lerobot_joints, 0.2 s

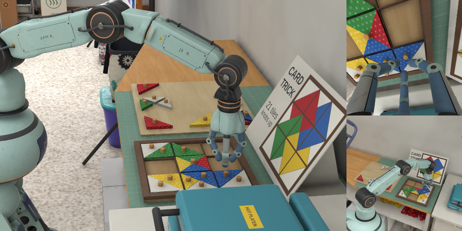R joints 28 60 47 2 68 16, 597 -319 77, 0 0 -100, 71 -71 0, 22, tips 0 -19 146, 17 9 146, -16 10 146. Torso joints 307. Base. Camera 249 -1655 842, 14 90 -42, 99 -14 2
{"j1.pos": 27.7, "j2.pos": 59.7, "j3.pos": 47.4, "j4.pos": 2.5, "j5.pos": 68.3, "j6.pos": 16.5, "grip.pos": 16, "thumb_x.pos": 0.0, "thumb_y.pos": -18.9, "thumb_z.pos": 146.2, "index_x.pos": 17.0, "index_y.pos": 9.3, "index_z.pos": 146.2, "middle_x.pos": -16.4, "middle_y.pos": 9.5, "middle_z.pos": 146.2, "t1.pos": 307.0, "forward.pos": 0.0, "left.pos": 0.0, "turn_left.pos": 0.0}

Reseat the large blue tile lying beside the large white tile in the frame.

{"j1.pos": 27.4, "j2.pos": 60.4, "j3.pos": 46.4, "j4.pos": 2.6, "j5.pos": 68.3, "j6.pos": 16.7, "grip.pos": 16, "thumb_x.pos": 0.0, "thumb_y.pos": -19.0, "thumb_z.pos": 146.2, "index_x.pos": 17.0, "index_y.pos": 9.9, "index_z.pos": 146.2, "middle_x.pos": -16.3, "middle_y.pos": 9.4, "middle_z.pos": 146.3, "t1.pos": 307.0, "forward.pos": 0.0, "left.pos": 0.0, "turn_left.pos": 0.0}
